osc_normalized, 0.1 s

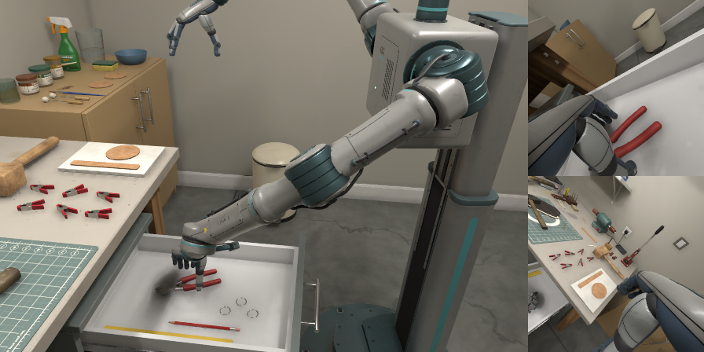R 576 -165 564, 0 0 -100, 100 10 0, 93, tips 15 -10 122, 21 103 119, 4 105 123, -13 105 119, -28 101 98. L 581 84 37, 7 4 -100, -36 93 1, 75, tips 15 -3 122, 21 -92 122, 4 -93 123, -13 -93 119, -28 -93 103. Camera 420 909 798, -2 -87 -49, -100 2 1

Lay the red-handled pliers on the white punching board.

[0.000, 0.000, 0.000, 0.000, 0.000, 0.000, -1.00, 0.000, 0.000, 0.000, 0.000, 0.000, 0.000, 0.000, 0.000, 0.000, 0.000, 0.000, 0.000, 0.000, 0.000, 0.000, 0.006, 0.002, -0.013, 0.000, 0.000, 0.000, -0.60, 0.000, 0.000, 0.000, 0.000, 0.000, 0.000, 0.000, 0.000, 0.000, 0.000, 0.000, 0.000, 0.000, 0.000, 0.000]
